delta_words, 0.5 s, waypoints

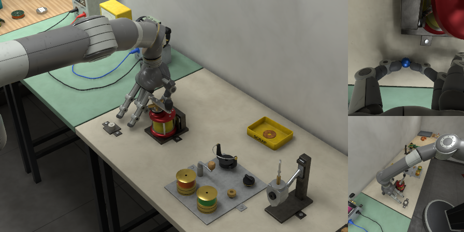R -110 1149 1592, 0 100 0, -79 0 -61, 18, tips 0 -22 158, 30 122 160, 0 19 160, -30 124 157. Camera 1159, -2 60 80, 100 4 0

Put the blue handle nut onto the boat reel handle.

R up 2 close 16t500504498i500495505m500493496r500487510
